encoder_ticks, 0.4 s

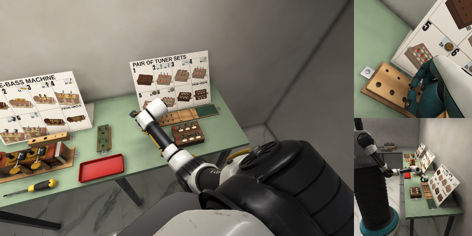R joints 20 3 72 -14 -56 27, 563 -296 47, 3 -2 -100, 92 -39 4, 0, tips 18 35 106, 19 54 108, 6 44 67, -10 40 60, -21 40 54. Torso joints 451. Base. Head -38 52. Camera 52 -50 747, 49 -38 -78, -62 -79 0
2276,2082,2864,1888,1412,2354,0,18,35,106,19,54,108,6,44,67,-10,40,60,-21,40,54,451,0,0,2048,1614,2634

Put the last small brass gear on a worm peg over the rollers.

2113,2174,3090,1990,1339,2346,1,18,38,105,19,51,106,6,44,65,-10,40,59,-21,40,53,451,0,0,2048,1614,2634
